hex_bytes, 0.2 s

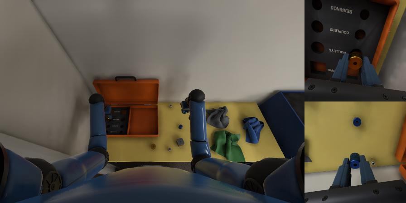R 221 744 404, -2 99 17, -100 0 -9, 23. L -318 823 395, 0 100 0, -100 0 -1, 31. Base. Head 0 57. Camera 887, 0 84 54, 100 0 0

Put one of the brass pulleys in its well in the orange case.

800800800800800800CF580F80A86F81C802800BAF800800800800800
